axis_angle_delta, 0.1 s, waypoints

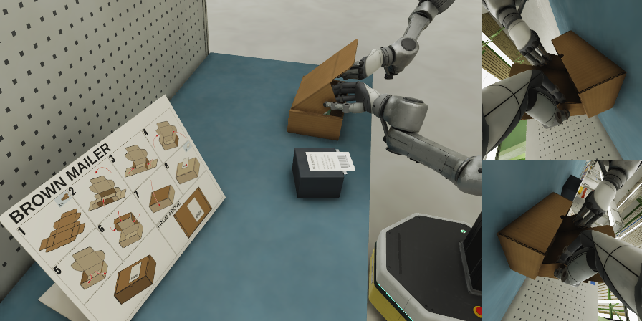R 574 -99 973, 97 -8 -21, 9 100 3, 0, tips 17 40 133, 25 53 134, 7 55 134, -11 55 130. L 577 113 974, 98 6 -20, -7 100 -4, 6, tips 17 -38 133, 22 -58 135, 6 -61 134, -11 -62 131. Base. Camera 556 1108 1540, 22 -74 -63, -96 -28 0

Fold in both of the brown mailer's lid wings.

right position: 0.1 0.1 -0.2; rotation: -0.50 0.87 0.02 0.4; thumb: -0.1 2.6 -1.1; index: -0.4 -1.7 -0.9; middle: 0.0 -0.3 -0.1; ring: 0.0 0.0 0.0
left position: 0.0 0.0 0.0; rotation: 0.69 0.71 -0.11 0.3; gripper: 2.7; thumb: -0.2 1.0 0.1; index: 0.2 -1.4 0.0; middle: 0.0 -1.0 0.1; ring: 0.0 -1.0 0.1
base: 0.0 0.0 0.0
